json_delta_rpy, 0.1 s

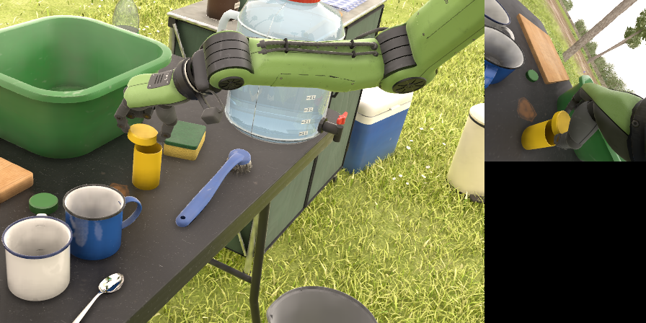R 482 -487 107, -1 -40 -92, 94 -32 13, 28, tips 15 16 124, 14 74 125, 6 45 63, -10 43 56. Camera 644 433 610, -31 -81 -50, -95 27 14

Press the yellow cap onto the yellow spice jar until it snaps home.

{"arm": {"position": {"x": -4.2, "y": 0.4, "z": -1.3}, "grip": 0.14}}
